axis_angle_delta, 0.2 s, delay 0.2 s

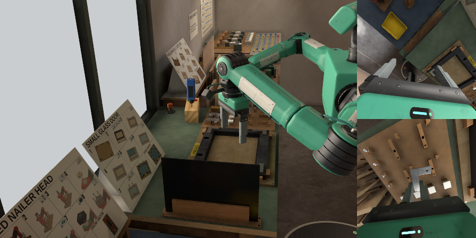R 496 -377 66, 0 0 -100, 21 98 0, 17. L 462 420 308, -1 0 -100, 56 -83 0, 110. Base. Camera 342 1461 821, 25 -88 -41, -97 -25 -6

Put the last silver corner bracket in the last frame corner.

right position: 1.9 9.8 1.1; rotation: 0.00 0.00 -1.00 28.2; gripper: 0.0
left position: 0.0 0.0 0.0; rotation: -0.88 -0.47 -0.09 0.1
base: 0.0 0.0 0.0
